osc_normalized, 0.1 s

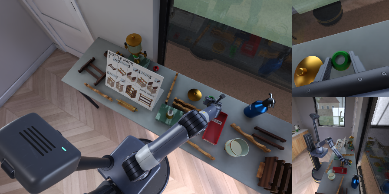R 740 -77 856, 66 22 -72, 29 -96 -3, 46. Base. Camera 138 -47 1934, 25 29 -92, 68 -73 -4

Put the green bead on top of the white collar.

[-0.053, 0.027, 0.047, 0.037, 0.019, -0.090, 0.35, 0.000, 0.000, 0.000]
